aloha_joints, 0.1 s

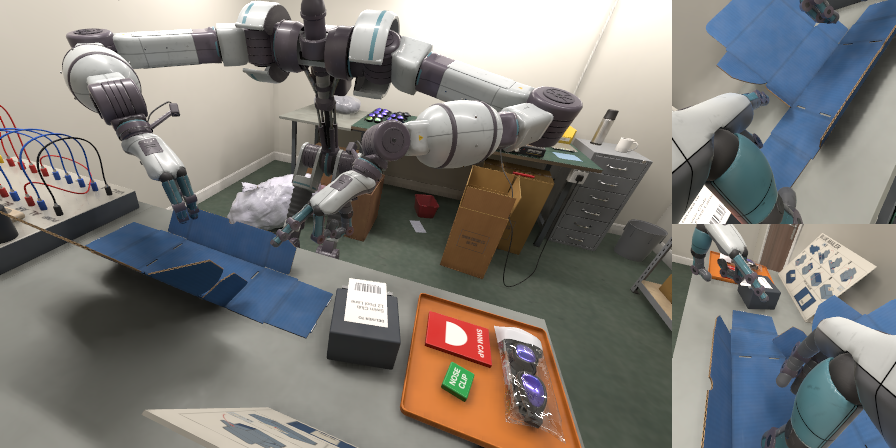R joints 103 53 -91 112 90 -42 0, 642 -64 134, -10 15 -98, 52 85 8, 54, tips 21 12 153, 30 85 154, 6 87 154. L joints 75 76 -67 131 51 -50 32, 570 256 99, 6 2 -100, -86 52 -4, 70, tips 24 -26 133, 38 -178 118, 8 -55 93. Torso joints 472. Base. Camera 1109 436 491, -82 -25 -51, -34 94 9
[1.301, 1.325, -1.178, 2.294, 0.887, -0.870, 0.552, 0.59, 0.024, -0.026, 0.133, 0.038, -0.178, 0.118, 0.008, -0.055, 0.093, 1.791, 0.920, -1.580, 1.962, 1.570, -0.738, -0.005, 0.45, 0.021, 0.012, 0.153, 0.030, 0.085, 0.154, 0.006, 0.087, 0.154, 0.472, 0.000, 0.000, 0.000]

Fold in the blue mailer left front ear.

[1.301, 1.323, -1.178, 2.293, 0.887, -0.873, 0.552, 0.59, 0.024, -0.025, 0.133, 0.038, -0.177, 0.120, 0.008, -0.054, 0.094, 1.753, 0.980, -1.538, 2.105, 1.311, -0.731, 0.441, 0.39, 0.021, 0.018, 0.153, 0.030, 0.083, 0.155, 0.006, 0.083, 0.154, 0.472, 0.000, 0.000, 0.000]
